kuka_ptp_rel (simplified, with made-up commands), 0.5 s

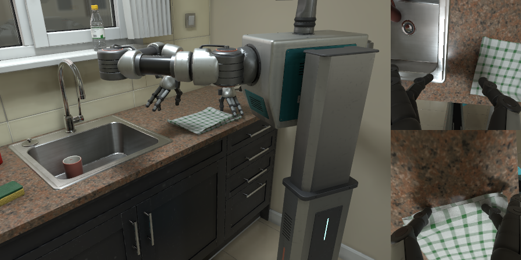R joints 83 10 -101 78 87 -77 -119, 634 -32 188, -3 -1 -100, -99 -14 3, 98, tips 0 -58 144, 23 102 130, 0 58 146, -23 103 129. L joints 91 62 -91 109 -100 88 -17, 504 333 313, 14 10 -99, 43 -90 -3, 90, tips 0 55 145, 23 -103 129, 0 -52 147, -23 -102 129. Torso joints 780. Base. Camera -783 679 750, 86 -32 -39, -35 -94 -2

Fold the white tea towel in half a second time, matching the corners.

R: PTP_REL {A1 0.04, A2 0.24, A3 0.00, A4 0.54, A5 -0.09, A6 -0.02, A7 0.31}
R: GRIP(105.5)
R: SET_thumb({thumb_x 0.0, thumb_y 7.7, thumb_z 1.1})
R: SET_middle({middle_x 0.0, middle_y -4.9, middle_z 1.4})
R: SET_ring({ring_x 0.0, ring_y -0.8, ring_z 1.6})
L: GRIP(89.9)
